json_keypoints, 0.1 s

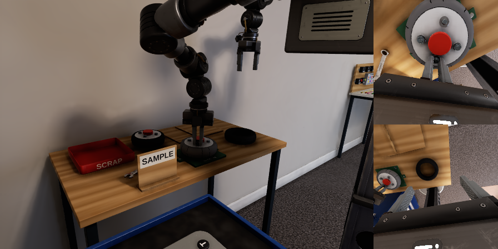R 440 -300 1170, 0 0 -100, -19 -98 0, 110. L 442 79 915, 0 0 -100, -88 -48 0, 13. Base. Camera -58 769 1255, 60 -74 -30, -78 -63 1
{"right": {"points": [440.5, -300.0, 1290.0, 452.6, -235.9, 1170.1, 428.2, -363.6, 1169.9]}, "left": {"points": [442.6, 78.6, 1034.7, 428.0, 70.9, 914.7, 456.7, 86.3, 914.7]}, "base": [0.0, 0.0, 0.000]}

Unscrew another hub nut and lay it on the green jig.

{"right": {"points": [440.5, -300.1, 1290.1, 452.5, -236.1, 1170.2, 428.2, -363.8, 1170.0]}, "left": {"points": [442.0, 78.0, 1034.6, 433.9, 65.4, 914.6, 449.7, 90.3, 914.6]}, "base": [0.1, 0.0, 0.000]}
